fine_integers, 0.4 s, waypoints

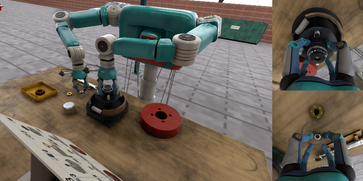R 362 -301 35, 0 0 -100, -99 -12 0, 35, tips 0 -24 123, 24 0 123, 0 24 123, -24 0 123. L 425 -59 136, -1 0 -100, -10 -99 0, 52, tips 0 32 123, 34 0 123, 0 -33 123, -32 0 123. Base. Camera 872 271 488, -78 -33 -53, -44 89 9
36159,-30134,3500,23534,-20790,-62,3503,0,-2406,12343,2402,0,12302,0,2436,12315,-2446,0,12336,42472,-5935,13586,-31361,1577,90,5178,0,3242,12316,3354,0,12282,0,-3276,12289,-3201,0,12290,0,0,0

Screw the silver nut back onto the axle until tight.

36041,-30155,2443,23711,-20583,-72,3461,0,-2402,12382,2470,0,12354,0,2378,12330,-2453,0,12343,42404,-5852,13577,-31364,1581,64,3667,100,1142,11516,353,300,10981,900,-677,11189,-1195,300,11494,12,-1,-2
